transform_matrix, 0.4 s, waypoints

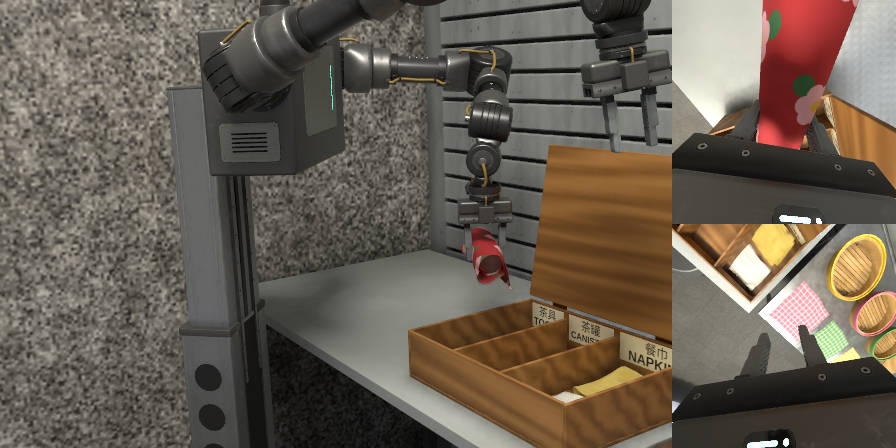R 692 -314 499, 14 3 -99, 95 27 14, 40. L 439 148 207, -1 0 -100, 98 18 -1, 57. Base. Camera 582 -1514 639, -27 94 -21, 96 26 -6
right matrix: -0.271 0.953 0.136 0.692 0.963 0.268 0.035 -0.314 -0.003 0.140 -0.990 0.499; gripper: 0.040
left matrix: -0.183 0.983 -0.005 0.439 0.983 0.183 0.000 0.148 0.001 -0.005 -1.000 0.207; gripper: 0.057
base: 0.000 0.000 0.000

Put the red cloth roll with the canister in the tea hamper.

right matrix: -0.272 0.953 0.133 0.692 0.962 0.270 0.034 -0.314 -0.003 0.137 -0.991 0.499
left matrix: -0.190 0.982 -0.004 0.438 0.982 0.190 0.000 0.148 0.001 -0.004 -1.000 0.207; gripper: 0.052
base: 0.000 0.000 -0.051
